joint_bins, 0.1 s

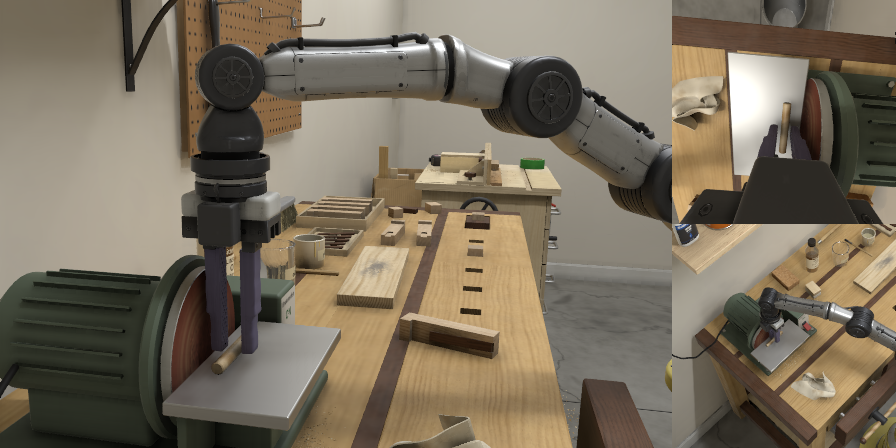R joints 18 57 -4 40 0 87 -62, 581 -186 117, 0 0 -100, 70 -71 0, 18. Camera 831 375 358, -53 -82 -21, -84 54 1

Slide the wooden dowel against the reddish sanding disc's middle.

127 120 130 137 128 124 129 57
